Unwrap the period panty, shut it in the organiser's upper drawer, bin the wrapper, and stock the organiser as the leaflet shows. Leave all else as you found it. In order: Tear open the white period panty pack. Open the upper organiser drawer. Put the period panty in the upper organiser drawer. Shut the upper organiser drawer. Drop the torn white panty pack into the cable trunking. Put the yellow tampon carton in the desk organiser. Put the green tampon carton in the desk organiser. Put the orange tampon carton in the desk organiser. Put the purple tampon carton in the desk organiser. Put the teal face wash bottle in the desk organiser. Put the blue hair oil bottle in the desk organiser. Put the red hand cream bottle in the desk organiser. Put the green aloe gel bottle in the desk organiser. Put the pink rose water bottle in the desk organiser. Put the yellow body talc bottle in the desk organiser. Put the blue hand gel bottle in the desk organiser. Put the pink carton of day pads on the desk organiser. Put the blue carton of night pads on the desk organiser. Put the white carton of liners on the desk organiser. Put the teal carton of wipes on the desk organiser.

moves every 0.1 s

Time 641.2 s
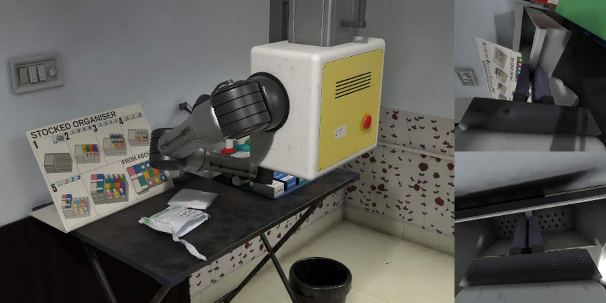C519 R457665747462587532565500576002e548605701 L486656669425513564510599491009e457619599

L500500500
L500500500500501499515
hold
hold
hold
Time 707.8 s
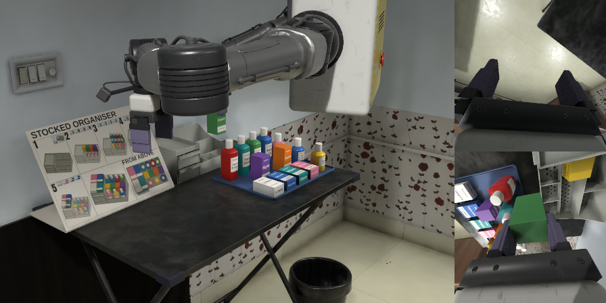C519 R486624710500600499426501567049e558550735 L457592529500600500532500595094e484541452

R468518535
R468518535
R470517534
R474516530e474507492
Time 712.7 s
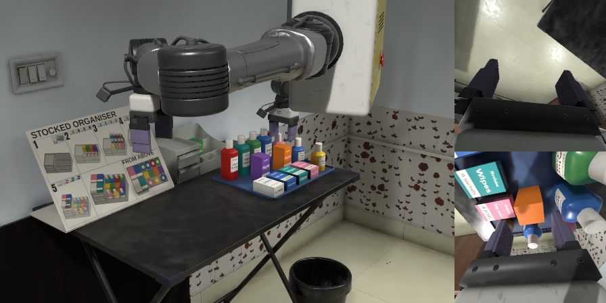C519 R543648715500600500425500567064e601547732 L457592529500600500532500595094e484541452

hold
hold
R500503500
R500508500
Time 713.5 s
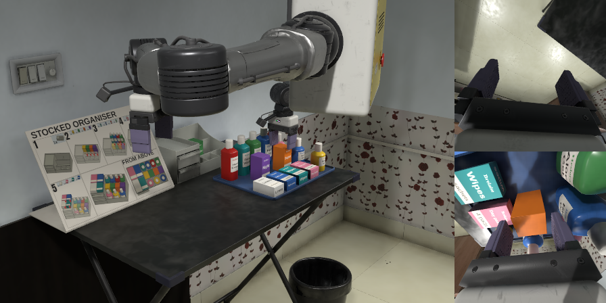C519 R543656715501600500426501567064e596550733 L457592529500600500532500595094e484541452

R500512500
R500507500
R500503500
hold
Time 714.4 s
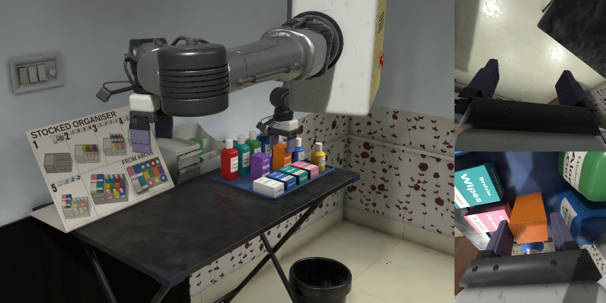C519 R543660715501600500426501567058e593552733 L457592529500600500532500595094e484541452

hold
R500500500500500500497
hold
R500500500500500500497
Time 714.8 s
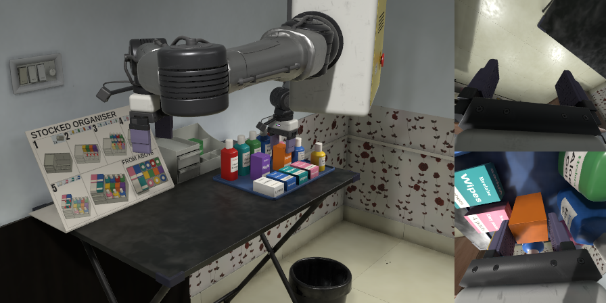C519 R543660715501600500426501567055e593552733 L457592529500600500532500595094e484541452

hold
R500500500500500500497
hold
R500500500500500500497
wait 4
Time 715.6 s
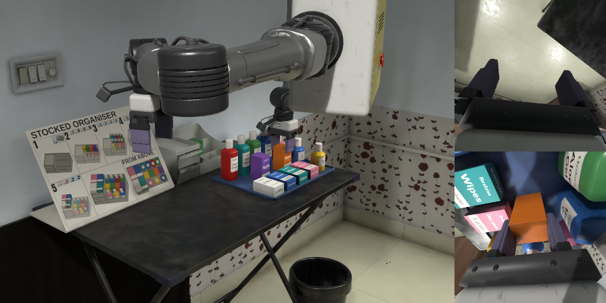C519 R543660715501600500426501567049e593552733 L457592529500600500532500595094e484541452

R500495500
R499487500
R496475502
R493464503
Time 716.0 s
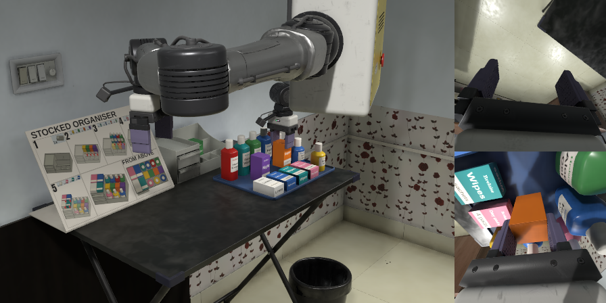C519 R542654715501600500426501567049e597549733 L457592529500600500532500595094e484541452

R491455503
R489451504
R487451505e519493493 Le499500500
R483454505e513497494
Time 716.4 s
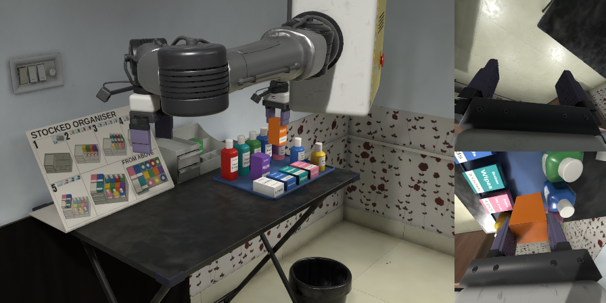C519 R539636717501600500426500567049e606544730 L457592529500600500532500595094e484541452

R476463508
R467475512
R458487515
R452496517
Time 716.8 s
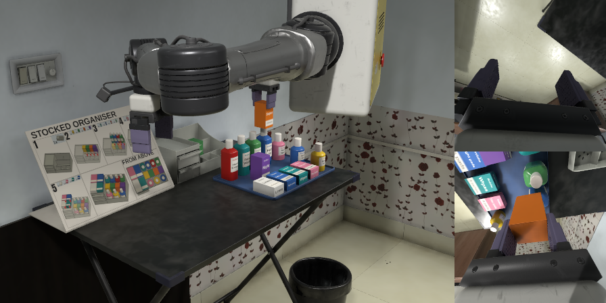C519 R524621722501600500425501567049e599545732 L457592529500600500532500595094e484541452

R450503517
R451506517
R452511517e451507505
R453515517e451507502
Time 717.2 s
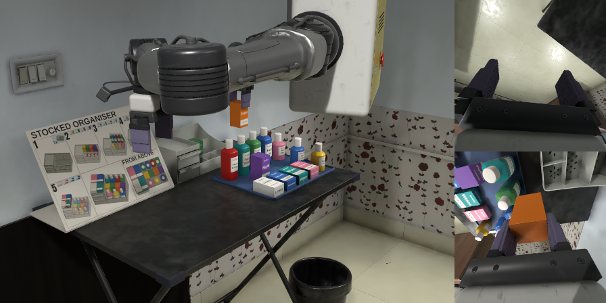C519 R505623728501600499426501567049e578549736 L457592529500600500532500595094e484541452

R453517517e452509499
R454518517e452510497 Le499504499
R456517517
R459514515
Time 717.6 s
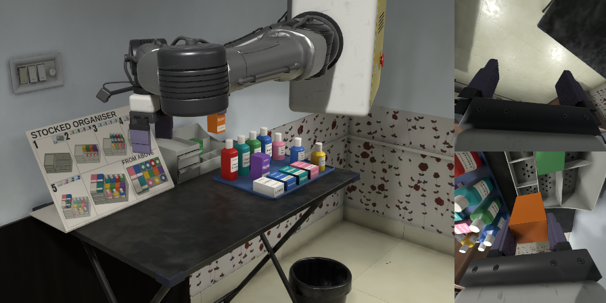C519 R482631737501600499425501567049e557553735 L457592529500600500532500595094e484541452

R470511511
R480508507
R492504504
R498501502
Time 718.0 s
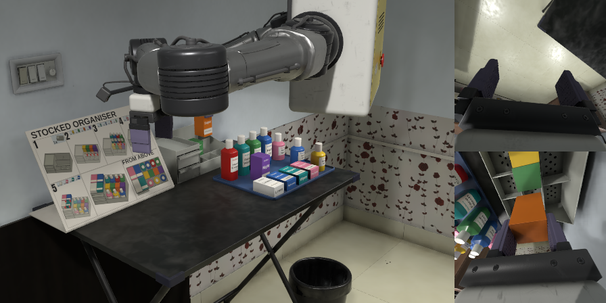C519 R473635740501600499426501567049e547556732 L457592529500600500532500595094e484541452

hold
hold
R500504500
R500510500
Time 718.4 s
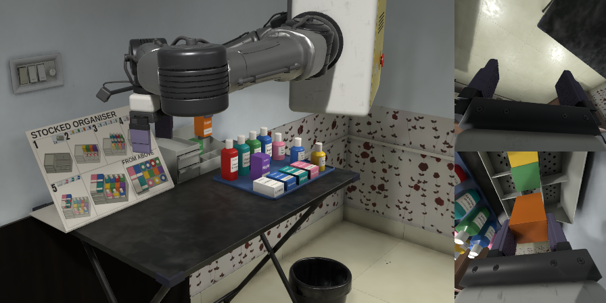C519 R473636740501600500426501567049e547557732 L457592529500600500532500595094e484541452

R500517500
R500523500
R500527501
R499529501501500501500
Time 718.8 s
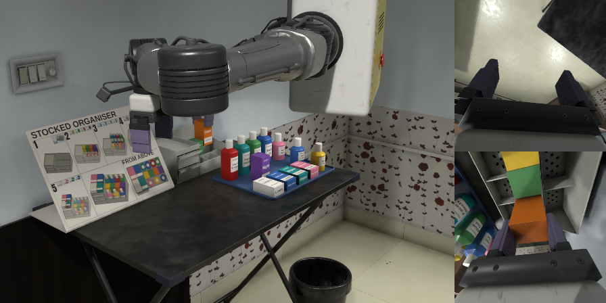C519 R473645741501600500426501567049e544562730 L457592529500600500532500595094e484541452

R498529500
R498527499500500500500e489512493
R498522499e489510493
R498517500e493509494
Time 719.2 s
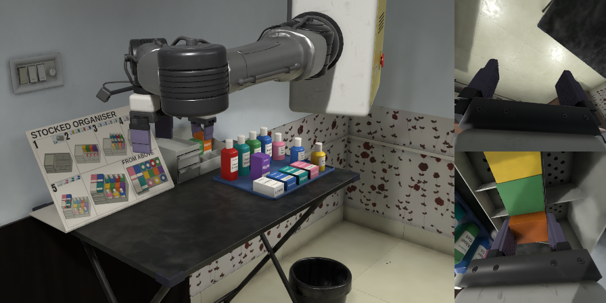C519 R472657740500600500425500567049e540567727 L457592529500600500532500595094e484541452

R500511499e496506497
R500506499500500500507
hold
hold
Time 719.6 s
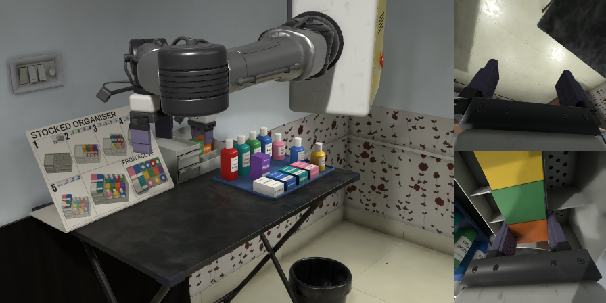C519 R472660740500600500425500567049e539569726 L457592529500600500532500595094e484541452

hold
hold
hold
hold
hold
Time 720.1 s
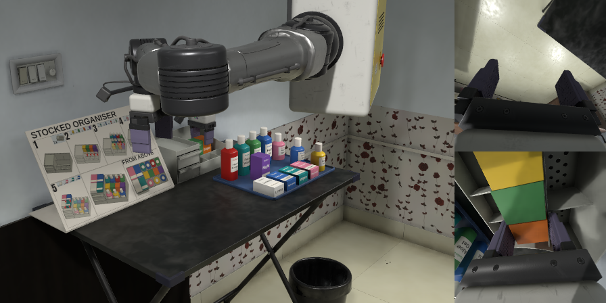C519 R472660740500600500425500567056e539569726 L457592529500600500532500595094e484541452

R500494500
R502487499
R507479493
R514475486500500500508
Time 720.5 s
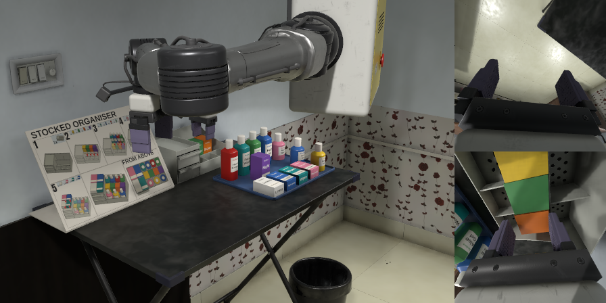C519 R473655739500600500425500567056e542566729 L457592529500600500532500595094e484541452

R524475478
R531477472
R535479468
R536481466e533485508
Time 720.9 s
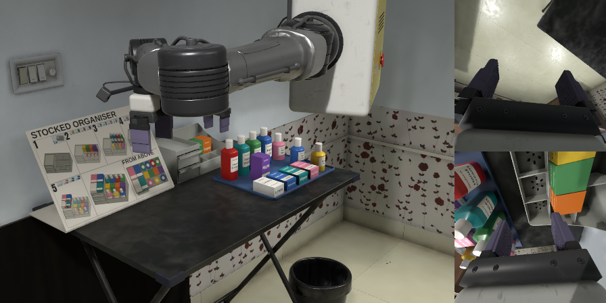C519 R487643725500600501425499567064e556558734 L457592529500600500532500595094e484541452

R537485465e531487506
R537489465e529491504
R539495464
R539499463
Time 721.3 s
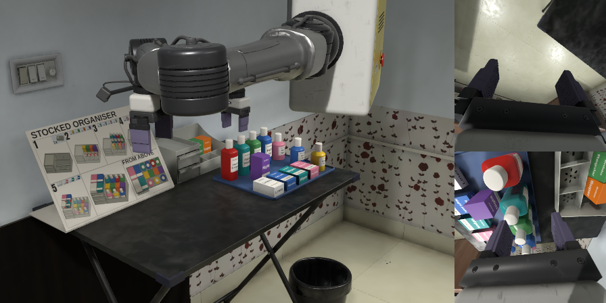C519 R504639710500600501426500567064e569554736 L457592529500600500532500595094e484541452

R539503463
R537505465
R532513470
R526520476
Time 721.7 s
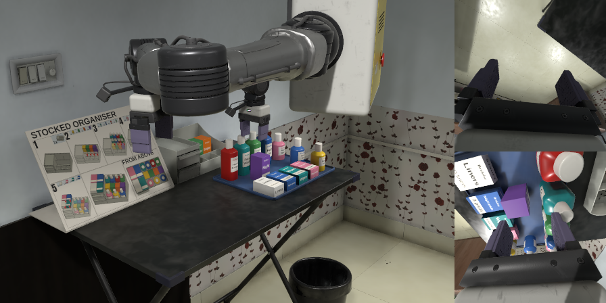C519 R517642697500600501426500567064e577555735 L457592529500600500532500595094e484541452

R517520483
R510516491
R504508496
R501502499
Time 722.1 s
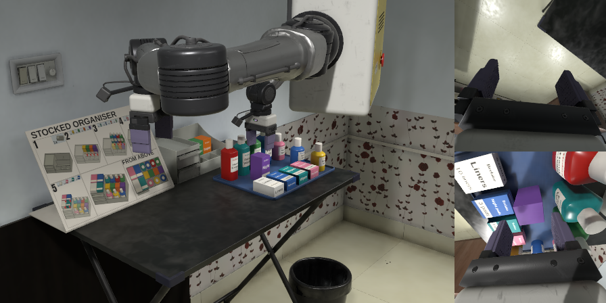C519 R523649692500600500425500567064e576558735 L457592529500600500532500595094e484541452

hold
hold
R500504500
R500508500
R500513500
